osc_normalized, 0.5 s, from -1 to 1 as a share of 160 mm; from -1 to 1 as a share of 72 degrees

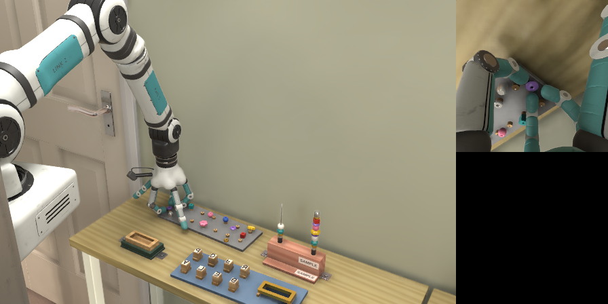R 613 -93 9, 0 0 -100, 87 -50 0, 25, tips 0 -21 133, 111 -36 131, 12 16 133, -12 16 133, -110 -35 132. Base. Camera -585 -613 832, 86 25 -44, 28 -96 0

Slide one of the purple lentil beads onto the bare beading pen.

[-0.004, 0.001, -0.006, 0.000, 0.000, 0.000, 0.88, 0.000, 0.050, -0.002, 0.000, 0.000, 0.000, -0.026, -0.035, 0.000, 0.029, -0.044, -0.001, 0.000, 0.000, 0.000, 0.000, 0.000, 0.000]
